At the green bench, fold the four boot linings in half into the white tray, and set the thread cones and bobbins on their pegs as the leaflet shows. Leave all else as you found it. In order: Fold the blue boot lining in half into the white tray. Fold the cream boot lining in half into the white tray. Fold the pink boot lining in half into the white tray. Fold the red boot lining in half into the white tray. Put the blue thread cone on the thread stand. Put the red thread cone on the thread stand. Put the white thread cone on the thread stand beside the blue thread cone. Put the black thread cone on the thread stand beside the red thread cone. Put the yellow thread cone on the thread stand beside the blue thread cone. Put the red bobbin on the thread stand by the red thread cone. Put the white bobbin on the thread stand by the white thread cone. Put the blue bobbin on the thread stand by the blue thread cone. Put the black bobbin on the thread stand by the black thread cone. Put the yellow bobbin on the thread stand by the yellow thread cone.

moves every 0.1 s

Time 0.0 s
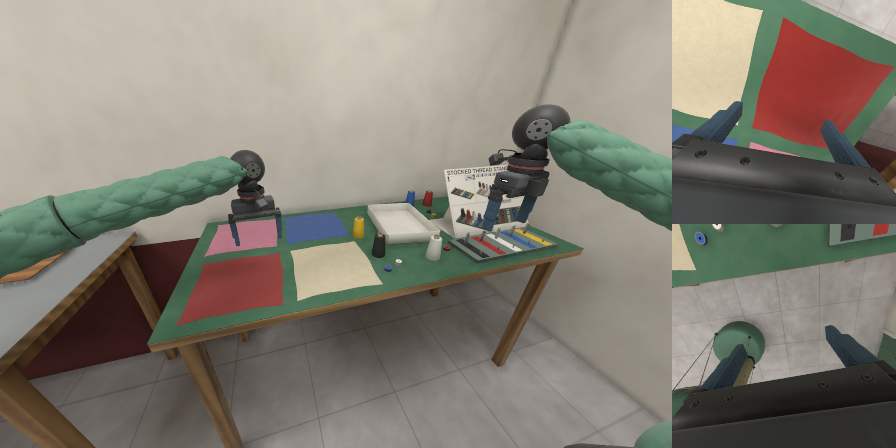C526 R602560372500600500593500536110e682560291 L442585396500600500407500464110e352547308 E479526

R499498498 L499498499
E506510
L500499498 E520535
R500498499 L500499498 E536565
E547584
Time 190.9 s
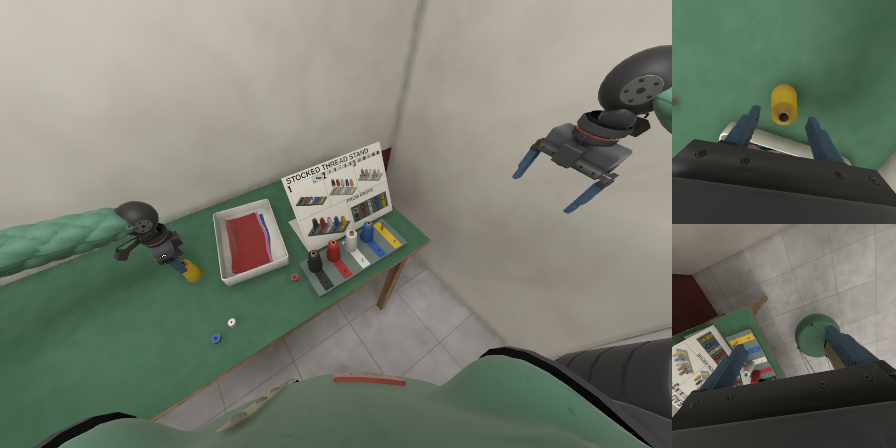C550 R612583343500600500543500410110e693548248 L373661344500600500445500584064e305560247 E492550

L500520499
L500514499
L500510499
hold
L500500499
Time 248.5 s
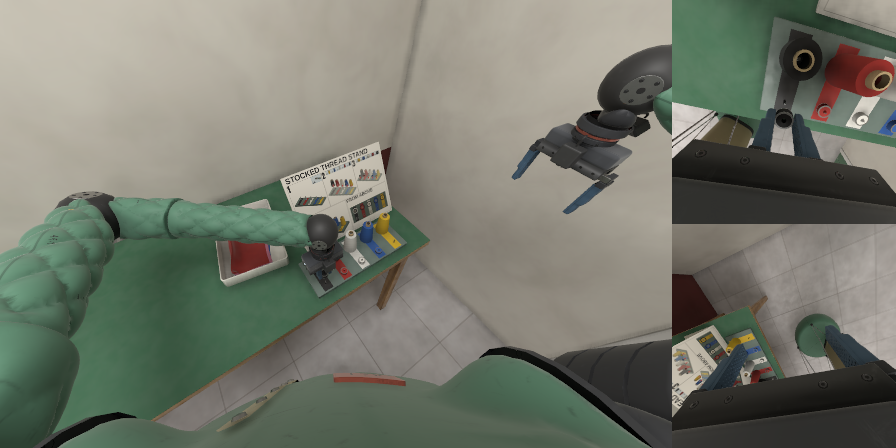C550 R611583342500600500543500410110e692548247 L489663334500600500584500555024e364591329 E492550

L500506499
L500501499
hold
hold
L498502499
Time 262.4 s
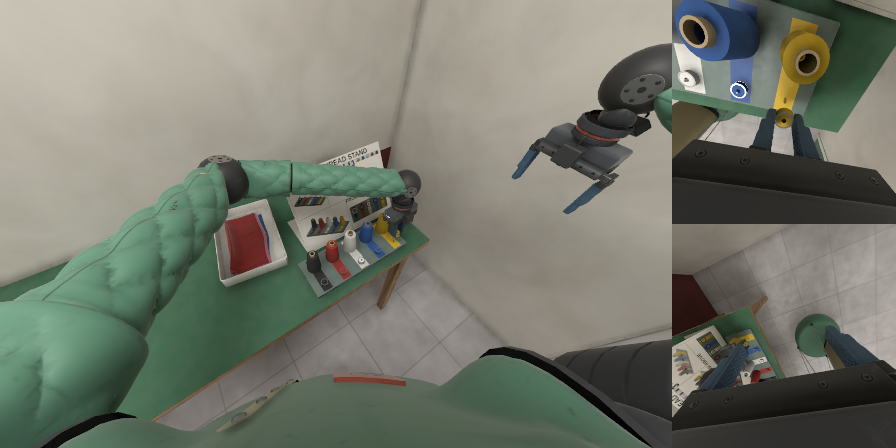C550 R611583342500600500543500410110e691548247 L554664376506599491584500555024e429584353 E492550

hold
hold
L499502499
L499506499
L500508499
L500508499
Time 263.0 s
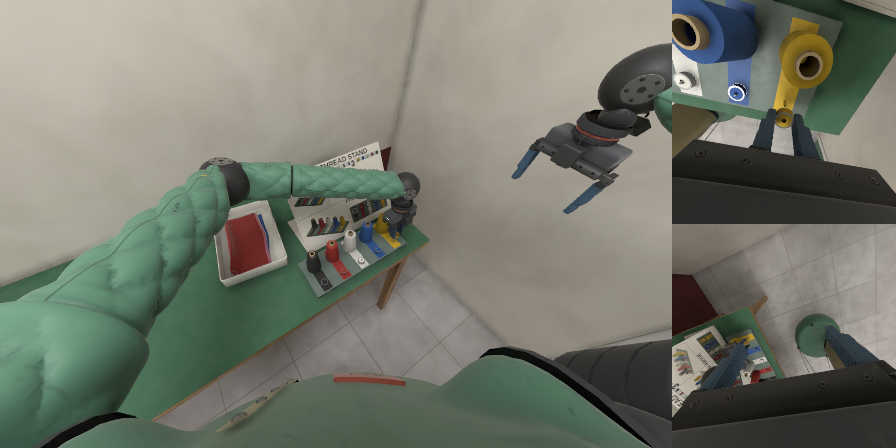C550 R611583342500600500543500410110e691548247 L554667376506599491584500555024e430586353 E492550

L499509499
L499509499
L499509499
L499509499
L499509499
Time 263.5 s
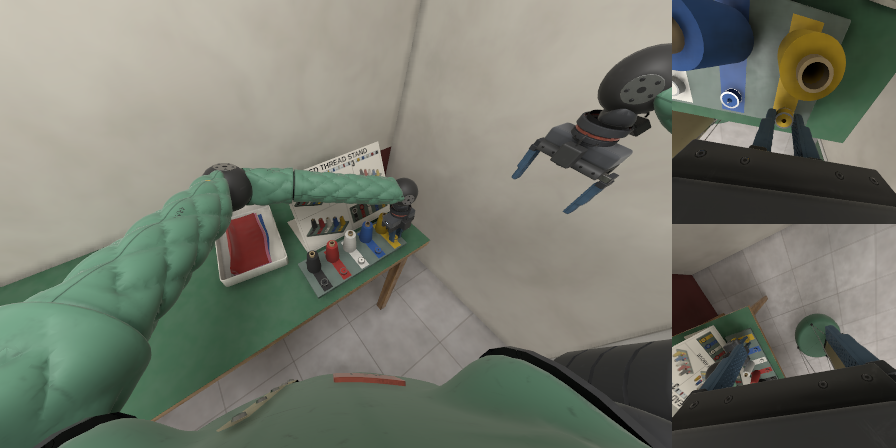C550 R611583342500600500543500410110e691548247 L554673376506599491584500555024e430589352 E492550

L500509498
L500508498
L499506499
L499504499
L499502499
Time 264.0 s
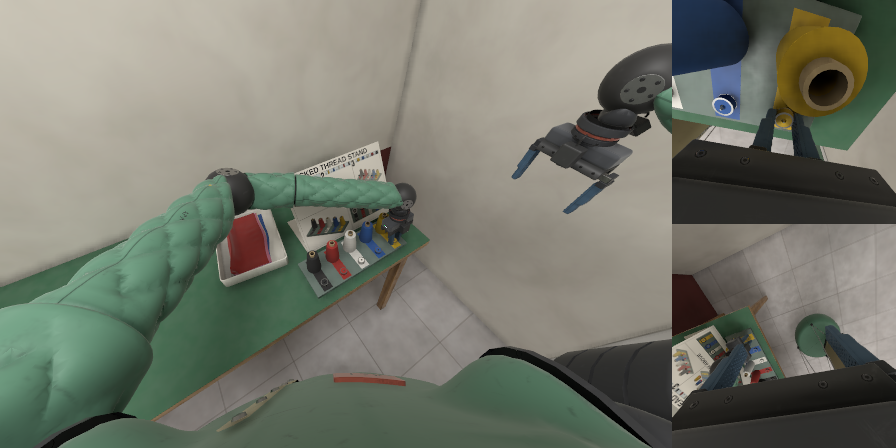C550 R611583342500600500543500410110e691548247 L554677376506599491584500555024e431592351 E492550

hold
hold
L499499499500500500517
hold
hold
hold
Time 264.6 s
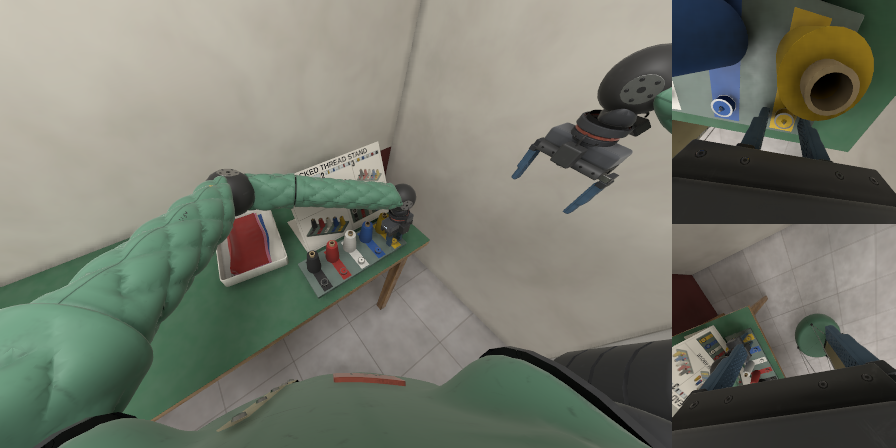C550 R611583342500600500543500410110e691548247 L554678376506599491584500555041e431592351 E492550

hold
hold
L500488499501500500540e506493503
L500476499501500500540e505486505
L499463499501500500540
L498455499500500501530
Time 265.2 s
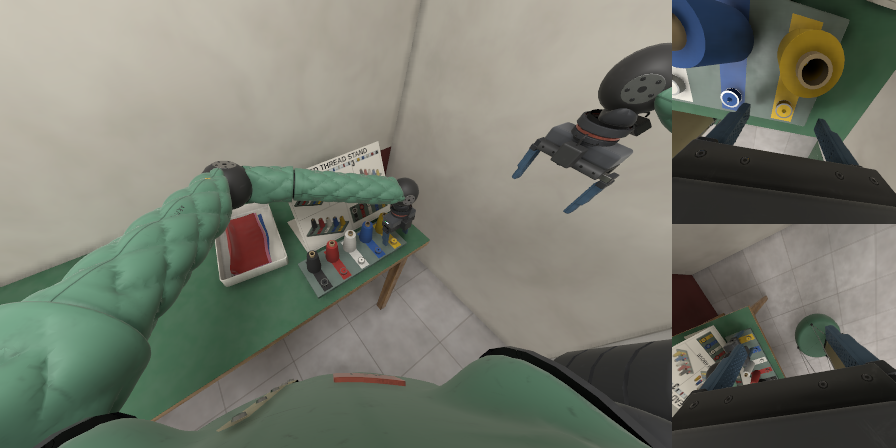C550 R611583342500600500543500410110e691548247 L554669376506600492584499555100e430586353 E492550

L499451499500500501500
L499450499501500501500e502476506
L496451498e500473506
L494451497501500501500
L490453495502500501500
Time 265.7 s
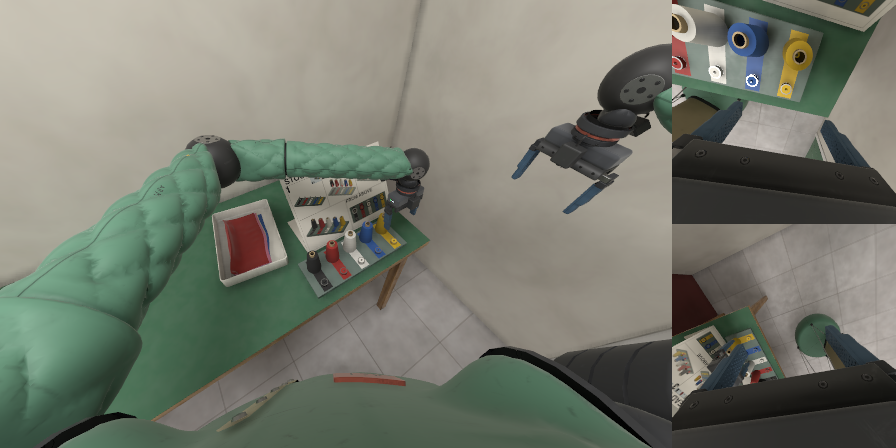C550 R611583342500600500543500410110e691548247 L553644375504600494584500555110e427572356 E492550

L488453493
L484454492501500501500
L481455490501500501500e488474502
L478457488501500501500
L475460487501500501500
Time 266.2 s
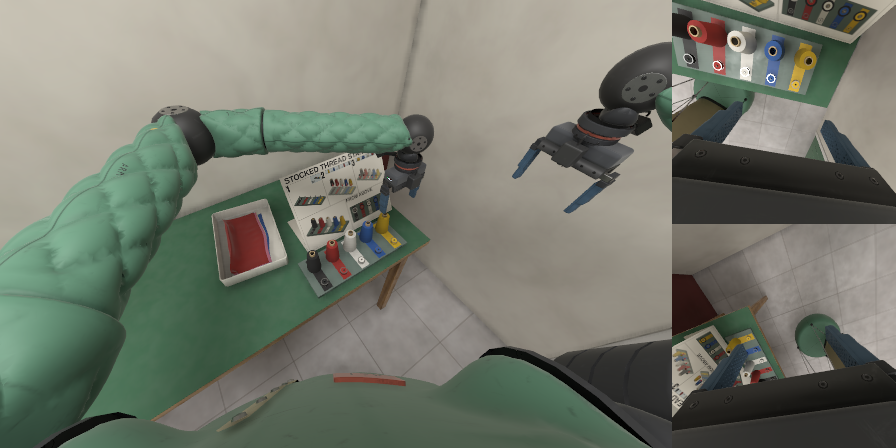C550 R611582342500600500543500410110e692548247 L544619371502600497584500555110e417557357 E492550

L474460486501500501500
L472461485501500501500
L472460485501500501500
L473462486501500501500e481478496
Re500496503 L475465487e483479495
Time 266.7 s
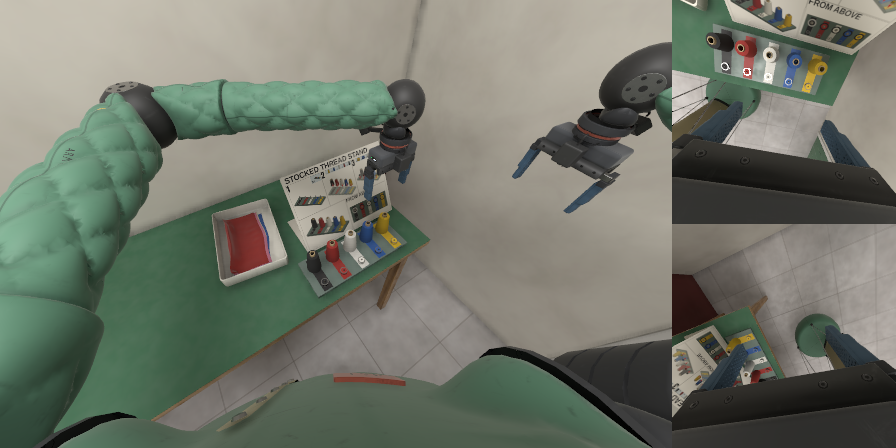C550 R611583342499600500543500410110e692548247 L530600364501600499584500555110e404546355 E492550

L478469488
L482477489500500501500
L486477493
L489484493
L492488495
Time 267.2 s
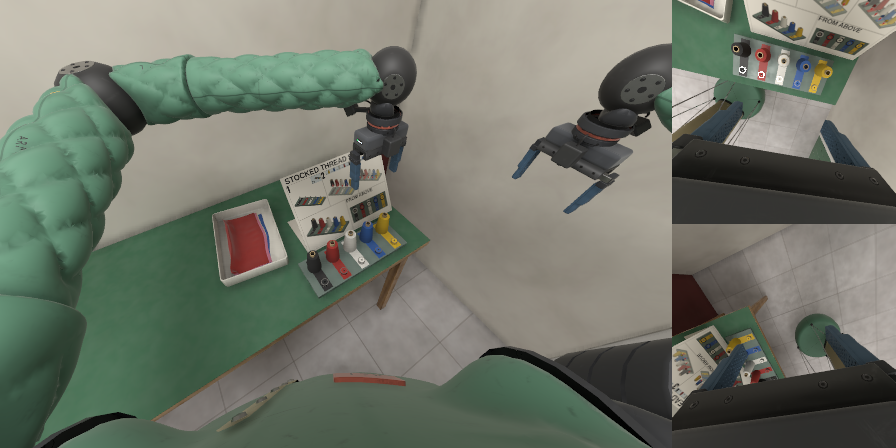C550 R611583342499600500543500410110e692547247 L522587360500600500584500555110e395538352 E492550

L495493497
hold
hold
hold
hold
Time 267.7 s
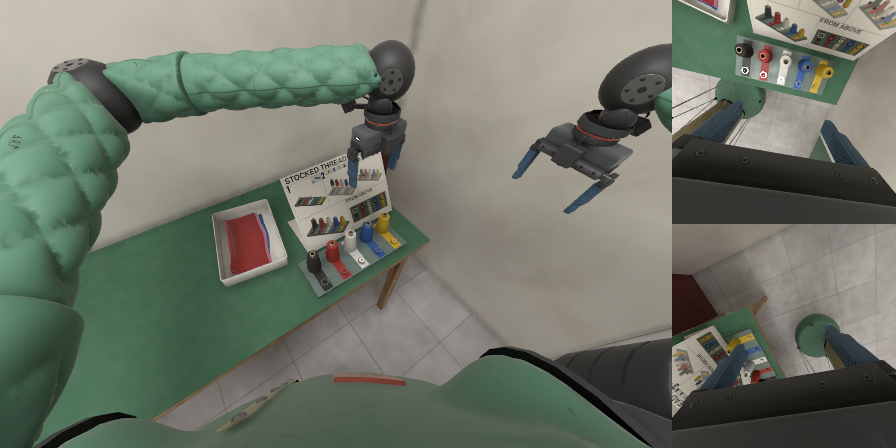C550 R611583342500600500543500410110e692547247 L521585360500600500584500555110e395538352 E492550

hold
hold
hold
hold
hold
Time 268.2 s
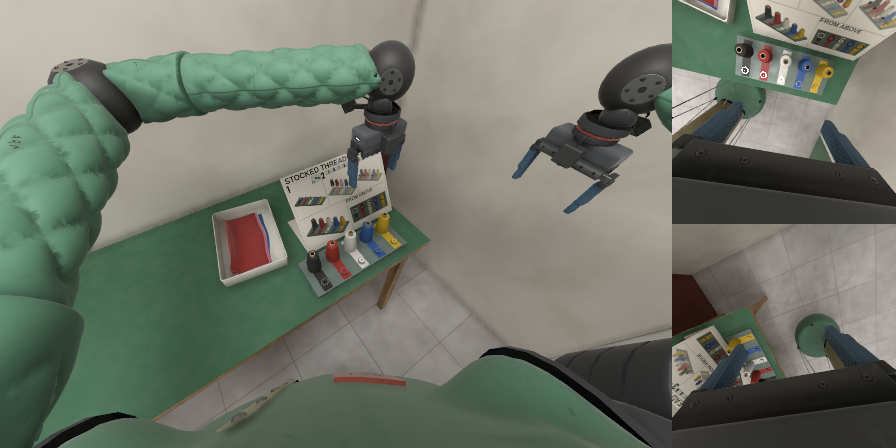C550 R611583342500600500543500410110e692547247 L521585359500600500584500555110e395538352 E492550

done
